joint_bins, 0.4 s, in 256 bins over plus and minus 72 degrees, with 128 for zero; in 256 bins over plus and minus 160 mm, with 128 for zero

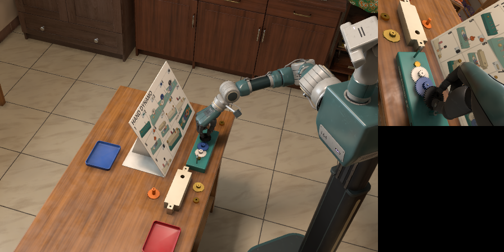R joints -46 45 32 109 62 -45 -15, 315 -453 88, -1 -2 -100, 100 7 -1, 4, tips 16 32 124, 16 58 125, 7 44 67, -10 42 59, -21 40 54. Torso joints 805. Base. Camera 983 747 1481, -31 -64 -70, -92 39 6

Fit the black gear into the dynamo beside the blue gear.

130 127 125 126 127 130 127 0 128 128 128 128 128 128 128 128 128 128 128 128 128 128 128 128 128 128 128
